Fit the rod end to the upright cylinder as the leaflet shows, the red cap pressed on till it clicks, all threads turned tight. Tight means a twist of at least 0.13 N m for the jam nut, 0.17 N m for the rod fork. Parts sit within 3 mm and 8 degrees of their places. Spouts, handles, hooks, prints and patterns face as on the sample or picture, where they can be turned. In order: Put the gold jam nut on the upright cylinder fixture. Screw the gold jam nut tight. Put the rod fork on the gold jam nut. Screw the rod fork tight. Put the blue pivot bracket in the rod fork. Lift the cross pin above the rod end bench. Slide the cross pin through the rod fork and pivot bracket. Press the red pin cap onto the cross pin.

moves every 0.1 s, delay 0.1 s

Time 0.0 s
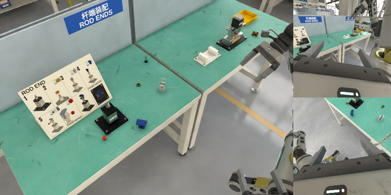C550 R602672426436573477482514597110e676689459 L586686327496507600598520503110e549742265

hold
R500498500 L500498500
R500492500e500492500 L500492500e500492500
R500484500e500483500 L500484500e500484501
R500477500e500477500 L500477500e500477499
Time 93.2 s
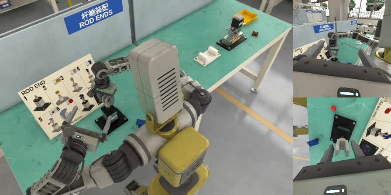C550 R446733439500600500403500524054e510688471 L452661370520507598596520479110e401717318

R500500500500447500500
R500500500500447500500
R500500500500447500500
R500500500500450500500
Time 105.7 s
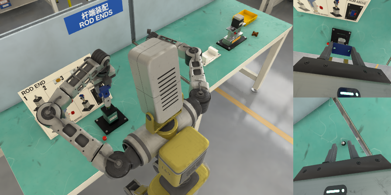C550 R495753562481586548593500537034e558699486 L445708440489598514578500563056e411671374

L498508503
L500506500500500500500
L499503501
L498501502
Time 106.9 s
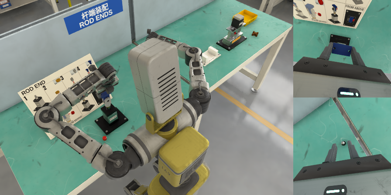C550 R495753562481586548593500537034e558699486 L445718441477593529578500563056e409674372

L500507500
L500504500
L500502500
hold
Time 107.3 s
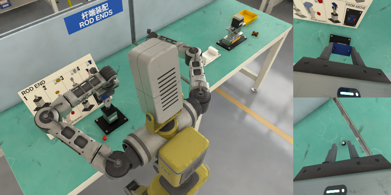C550 R495753562481586548593500537034e558699486 L445721440476593529578500563056e408676372

hold
R499511502 L500501500500500500518
R498522504 L500500500
R497528505
R497526506
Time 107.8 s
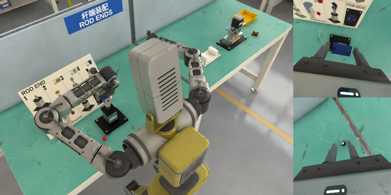C550 R495757563481586548593500537034e556702486 L445721440477593529578500563074e408676372

R497520505
R498514503
hold
R500502501
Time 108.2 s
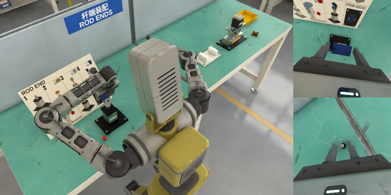C550 R494766565481586548593500537034e551706486 L445721440476593529578500563074e408676372

hold
R500500500500500500475
hold
hold
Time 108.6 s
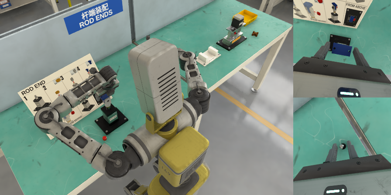C550 R494767565481586548593500537016e551706486 L445721440476593529578500563074e408676372

R500500500500500500497
hold
R500500500500500500497
R500500500500500500497
R500500500500500500497
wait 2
R499489499498499501500 L502489499501501499500
R499478497496498501500 L504479497502502497466
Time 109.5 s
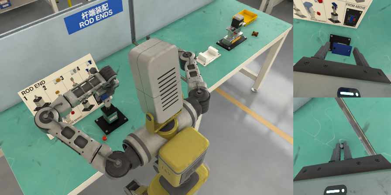C550 R494767565481586547593500537011e551706486 L445720440477593529578500563074e408676372

R497470487492495502500 L508476496504505493500
R493468475488492503500 L511481497507508489500
R491470464485491503500 L513487497508509487500
R489473456484491503500 L514492497509509486500
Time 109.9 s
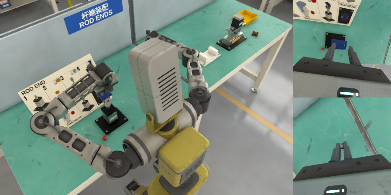C550 R492754558474591534589509544011e554702486 L449711439491592538582486555040e406675368

R489475452485491503500e514487499 L515495498509509486500
R488476450485491503500 L515496498508510486500
R489477450484491503500 L516496497508510486500
R488478450484491503500 L515496496509510486500
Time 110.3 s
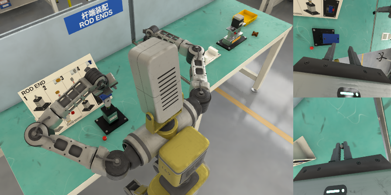C550 R487743538467594509582524552011e559696486 L455709438516586548584462540040e401682361

R489477450485491503500 L515495496509510486500
R489476449485491504500 L514494495508509487500
R489476450484491504500 L514494494508509487500
R490476450484491503500 L513493494509510486500
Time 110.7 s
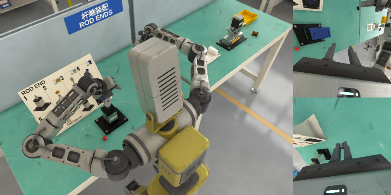C550 R482733516463591484573540555011e562695486 L461707436539574555578442523040e398691354

R489475450484491503500 L512493494509510486500
R490474450485491503500 L511493494508510486500
R490474451485491503500 L511493496508510486500
R490474451485491503500e494496500 L510494500509509486500
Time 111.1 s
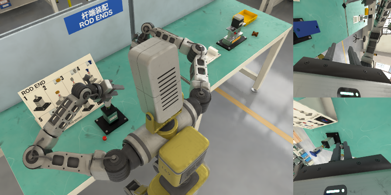C550 R478723495462583459564555554011e561694486 L467703433561556555566425503040e396701348

R491474451484491503500 L508495505509509487500e502522500
R492472452484491504500 L507496508508509488500
R492472453485491504500 L505497508506507490500
R492473453485491503500 L503498506504504493500
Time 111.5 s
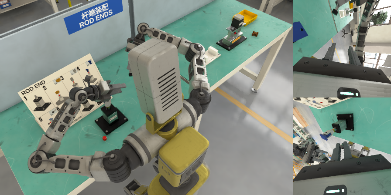C550 R474711474465569437553570547011e559693486 L470701435577537552550415486040e397710348

R493475456486492503500 L502499503503502496500
R494477462488493503500
R495482472491494502500
R496488481493496501500
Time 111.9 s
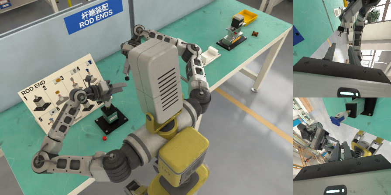C550 R471700457471555422545580539011e554694486 L471701437580531551545413482040e398715349

R498494490496498501500
hold
hold
hold
L503500508
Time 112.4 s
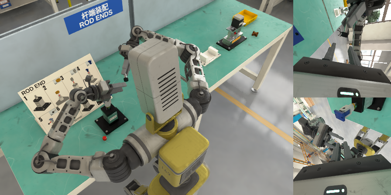C550 R470698453473551418543582537011e552694486 L471701436580531551545413482040e398715349

L507500516499501500500
L509500520
L508500519
L506500515
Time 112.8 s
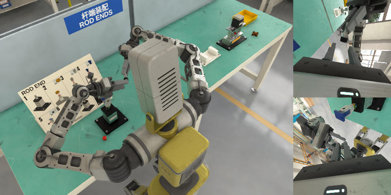C550 R470698453472551418543582537011e552694486 L473701442581531550545413482040e400714356

L504500510501500501500
L502500505
L500500502500500500500
hold
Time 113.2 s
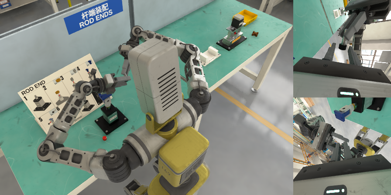C550 R470698453472551418543582537011e552694486 L475701447581532550546413481040e401714361

L500500499500500500460
hold
L500500500
hold
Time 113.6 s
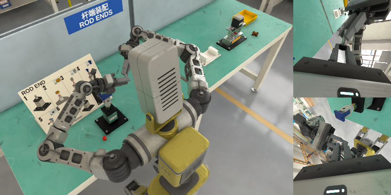C550 R470698453472551418543582537011e552694486 L475701447581532550546413481021e401714361

hold
hold
R500500500500500500525
hold
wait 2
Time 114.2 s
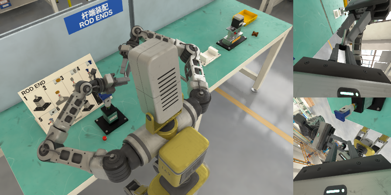C550 R470698453472551418543582537036e552694486 L475701447581532550546413481021e401714361

R502497504 L501501494500500499500
R505492513 L503505484500499498500
R505489517502503501500 L502509475500497494500
R503492515506506501500 L498511471500494489500
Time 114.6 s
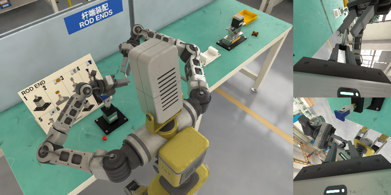C550 R471697455472551418543582537036e552694486 L475702444581531550545412482021e400715358

R499500504509509502464 L494514471500492485500
R494511489511512503500 L492518475500491484500
R491518480512513503500 L491521479500491484500
R490520476512514503500 L490523481499491484500
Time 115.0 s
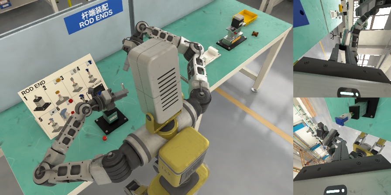C550 R471697457461559429546579540000e558692486 L473708432579515559529405486021e400724338

R490520475512514504500 L488525483499491484500
R491521474512514504500 L488526484500491484500
R492520475512513503500 L488526486500492484500
R493520475512513503500e501486498 L488525488500492485500
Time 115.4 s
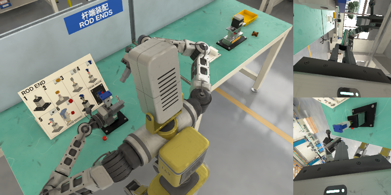C550 R466706446445568451551574544000e564690485 L468719424572497570507401489021e407734318

R495517478510511503500e498485498 L488519495500492487500
R497512483508509503500 L489510503500494490500
R498508490505506502500 L492503507500497494500
hold
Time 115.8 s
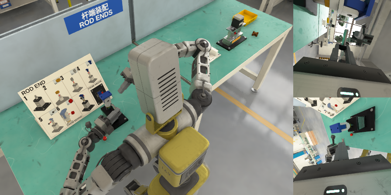C550 R464713437436571471555569547000e564685484 L463726422562484577489401489021e418743309

R500501499
hold
hold
L495499506
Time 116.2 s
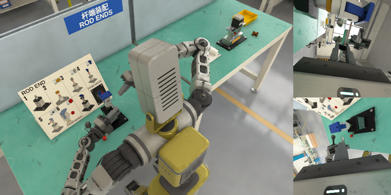C550 R464714436435571474556569547000e563684484 L462726423561483578487401489021e418744309

L490499512
L490500511
L494500508
L495500506
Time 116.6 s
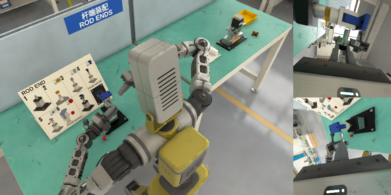C550 R464714436435571474556569547000e563684484 L459726427561483577487401489021e417745313

L495500506
L495499505
L495500506
L494500506
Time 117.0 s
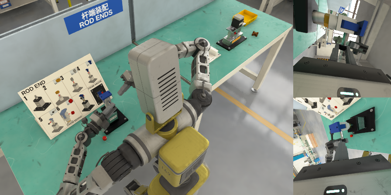C550 R464714436435571474556569547000e563684484 L457726429561483577487401489021e416745315

L494500507
L494500507
L494500506
L496500504
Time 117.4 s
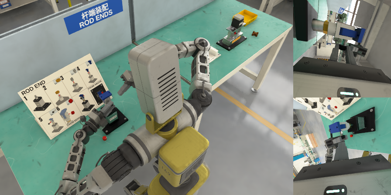C550 R464714436435571474556569547000e563684484 L455726432561483577487401489021e416746318

hold
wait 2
L498500502
L496500505
L495500506
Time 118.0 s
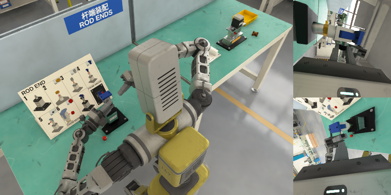C550 R464714436435571474556569547000e563684484 L454726433561483577487401489021e415746320

L495500505500500500512
hold
hold
hold
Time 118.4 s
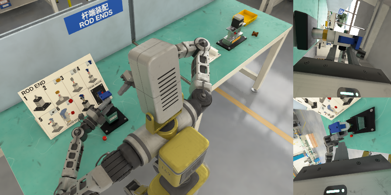C550 R464714436435571474556569547000e563684484 L452726435561483577487401489033e415746322

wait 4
L500500498
L498502489500500501500
L497503480500500503500
L496506474502501508500
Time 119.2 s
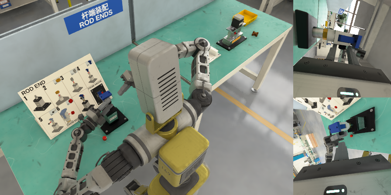C550 R464714436435571474556569547000e563684484 L452726434561484577488401489033e415745320

L495509475504502513512
L494511480504503516500
L493511485504503517500
L493512488505502517500
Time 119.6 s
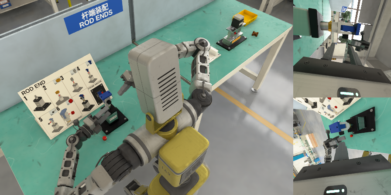C550 R464714436435571474556569547000e563684484 L449730423565491575504401485045e416741310

L494513490505502517500
L494513490505503518500
L494512490504503518500
L494513491504502518500
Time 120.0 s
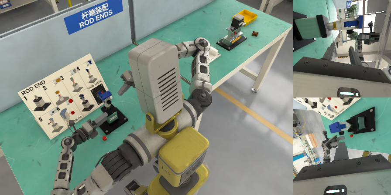C550 R464714436435571474556569547000e563684484 L446735419568503573529407477045e415738307

L494513491505502518500
L494513490505503517500
L494513490504503517500
L494513491504502518500
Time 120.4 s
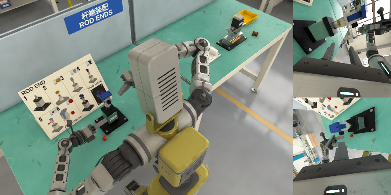C550 R464714436435571474556569547000e563684484 L444741415568516571551419469045e414734304

L494513491505502518500
L494513490505503517500
L494513490504503517500
L494513491504502518500
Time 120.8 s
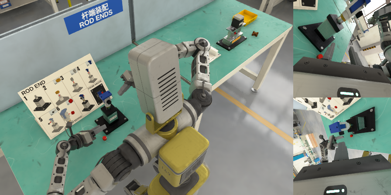C550 R464714436435571474556569547000e563684484 L441747410565530570570440461045e414728299

L494513492505502518500
L494513492505503518500
L494514492504503517500
L496513494504502517500
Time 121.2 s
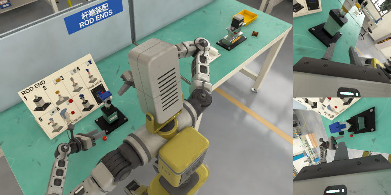C550 R464714436435571474556569547000e563684484 L438752407558540570581461456045e414725296

L497513497505502517500
L499514501505502517500
L501514504504502516500
L501510505503502513500
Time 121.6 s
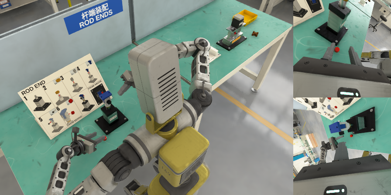C550 R464714436435571474556569547000e563684484 L437758405549549572586485451045e414722294

L501507504502501509500
L500504502501500505500
hold
hold
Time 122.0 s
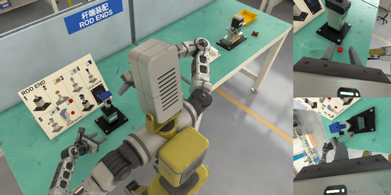C550 R464714436435571474556569547000e563684484 L438761407543553573586500449045e414723295

R496505497 L502509504
R492511494 L505518508
R490514492 L506523511
R491513492 L506522510
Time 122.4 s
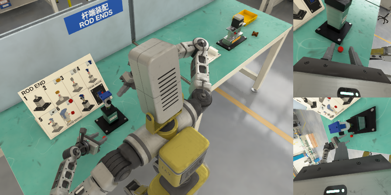C550 R462716435435571474556569547000e561684484 L438765409543553573586500449045e415727297

R491513493 L504518508
R491513493 L503512505500500500460
R491513493 L501505503500500500460
R491513493 L500502501500500500460
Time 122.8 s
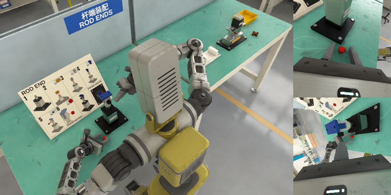C550 R458722432435571474556569547000e555686485 L440773412543553573586500449042e417735300

R489512495 L500500500500500500490
R488510498 L500500499500500500490
R490506503 L500500499500500500490
R493502507e497498499
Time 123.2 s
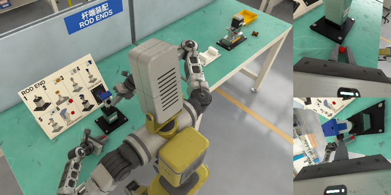C550 R453727429435571474556569547000e549688485 L441773412543553573586500449021e417736301

R496500506
hold
hold
L500489500499500500500
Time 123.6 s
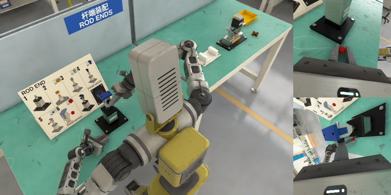C550 R452728431435571473556568547000e548687485 L441773412543553573586500449021e417735300

L499478501498500499500
L497471505495501496500
L495469509492501492500
L492472514489501489500
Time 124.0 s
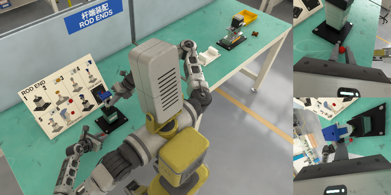C550 R452728431435571473556569547000e548687485 L440765413545555571586496449021e415733302

L490478518487501487500
L489481520487501487500
L489482520487501487500
L489482520486501487500
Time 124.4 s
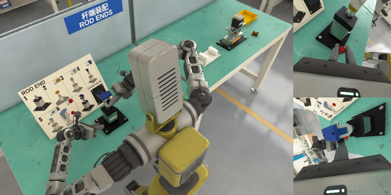C550 R452728431435571473556568547000e548687485 L436755420556557560582472450021e410736316

L489482520486500488500
L489483520486500488500
L489483520487501488500
L489483520487501487500
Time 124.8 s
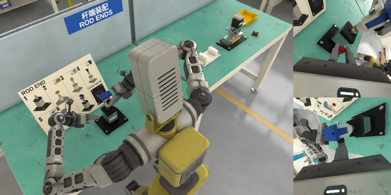C550 R452728431435571473556568547000e548687485 L431747428567557547574447458021e406736334

L490483519486501487500
L491483519486501488500
L491483519487500488500
L493483518487500488500
